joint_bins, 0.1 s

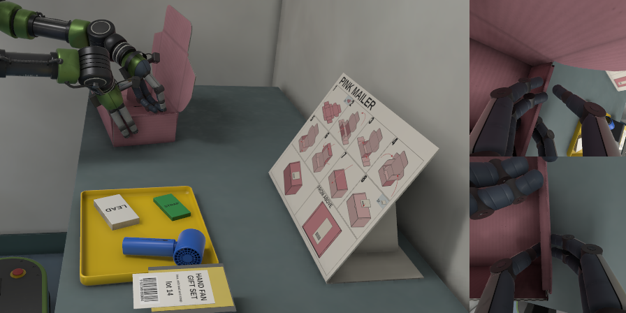R joints -5 -10 96 49 -68 68, 474 -99 47, 44 11 -89, 11 -99 -7, 3, tips 0 -10 142, 12 10 144, -12 10 145. L joints -27 2 84 61 -31 97, 553 -89 103, 47 -34 -82, 30 -81 51, 10, tips 0 16 145, 12 -16 147, -12 -6 141. Torso joints 738. Base. Camera 293 -1364 584, 32 85 -43, 94 -32 9

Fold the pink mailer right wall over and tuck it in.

128 128 128 128 128 128 0 128 128 128 128 128 128 128 128 128 128 128 127 130 128 125 74 128 128 128 128 128 128 128 128 128 128 128 128 128
